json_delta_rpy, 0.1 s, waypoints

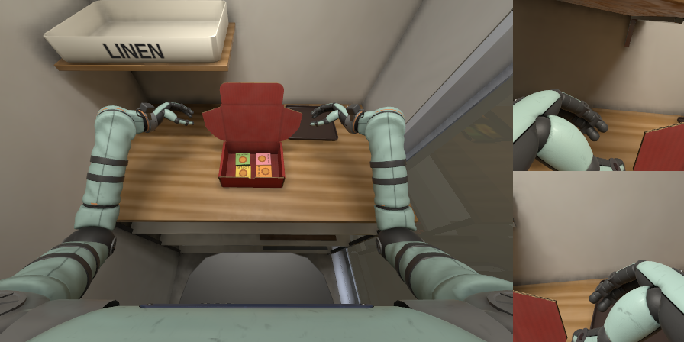R 565 -187 1000, 21 79 -57, 97 -26 0, 32, tips 13 17 105, 18 62 105, 3 62 106. L 570 217 1000, 21 -79 -57, -97 -25 0, 32, tips 13 -17 104, 18 -61 105, 3 -61 105. Base. Head 0 52. Camera 114 0 1389, 54 0 -84, 0 -100 0

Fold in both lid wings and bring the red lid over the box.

{"right": {"position": {"x": -0.9, "y": 16.6, "z": 0.4}, "rotation": {"roll": -0.3, "pitch": 0.0, "yaw": 0.3}, "grip": 0.39, "thumb": {"thumb_x": 0.1, "thumb_y": 1.4, "thumb_z": 0.0}, "index": {"index_x": 0.0, "index_y": -1.5, "index_z": 0.0}, "middle": {"middle_x": 0.0, "middle_y": -1.5, "middle_z": 0.0}}, "left": {"position": {"x": -1.4, "y": -16.3, "z": 0.4}, "rotation": {"roll": 0.0, "pitch": 0.2, "yaw": -0.3}, "thumb": {"thumb_x": -0.1, "thumb_y": -1.0, "thumb_z": 0.0}, "index": {"index_x": 0.0, "index_y": 0.1, "index_z": 0.0}, "middle": {"middle_x": 0.0, "middle_y": 1.0, "middle_z": 0.0}}, "base": {"forward": 0.2, "left": -0.1, "turn_left": 0.0}, "head": {"pan": 0.4, "tilt": -0.1}}
